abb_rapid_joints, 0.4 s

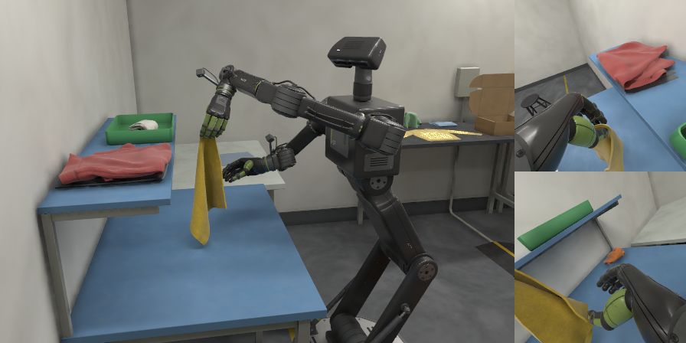R joints 34 32 -65 131 -29 -102 149, 480 -123 1035, 86 36 -37, 39 -92 1, 47, tips 15 16 125, 21 78 125, 4 78 126, -13 78 122, -28 80 110. L joints 111 -11 -90 54 68 -115 143, 574 -34 1225, 41 -7 -91, -16 -99 0, 2, tips 15 -38 124, 21 -56 125, 4 -55 125, -12 -50 122, -27 -52 109. Torso joints 477. Base. Camera 719 1440 1574, -20 -93 -31, -98 22 -1
T_ROB_R: MoveAbsJ [34.2,31.7,-65.3,130.5,-28.9,-101.9,148.9], vmax, fine, tool0;
T_ROB_R: g_MoveTo 47.0;
T_ROB_R: Set_thumb [14.9,15.8,124.6];
T_ROB_R: Set_index [20.9,77.8,125.4];
T_ROB_R: Set_middle [3.9,77.8,125.8];
T_ROB_R: Set_ring [-12.9,78.3,121.8];
T_ROB_R: Set_little [-27.8,79.8,109.6];
T_ROB_L: MoveAbsJ [111.5,-11.3,-90.4,53.6,67.6,-115.1,142.8], vmax, fine, tool0;
T_ROB_L: g_MoveTo 2.3;
T_ROB_L: Set_thumb [14.8,-38.2,124.0];
T_ROB_L: Set_index [20.6,-56.0,125.1];
T_ROB_L: Set_middle [4.2,-54.9,124.8];
T_ROB_L: Set_ring [-12.0,-49.9,121.9];
T_ROB_L: Set_little [-27.2,-51.8,108.9];
Set_torso [477.0];
Set_base [0.0,0.0,0.0];

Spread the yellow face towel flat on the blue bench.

T_ROB_R: MoveAbsJ [32.6,24.5,-65.4,127.0,-35.7,-106.7,147.4], vmax, fine, tool0;
T_ROB_R: Set_index [20.8,78.2,125.3];
T_ROB_R: Set_ring [-12.9,78.4,121.8];
T_ROB_R: Set_little [-27.8,79.9,109.6];
T_ROB_L: MoveAbsJ [111.5,-11.5,-90.4,53.4,67.6,-115.1,142.7], vmax, fine, tool0;
T_ROB_L: g_MoveTo 1.2;
T_ROB_L: Set_thumb [15.2,-38.7,124.6];
T_ROB_L: Set_index [20.7,-55.1,124.9];
T_ROB_L: Set_middle [4.2,-54.7,124.8];
T_ROB_L: Set_ring [-12.0,-49.8,121.8];
T_ROB_L: Set_little [-27.2,-51.7,108.9];
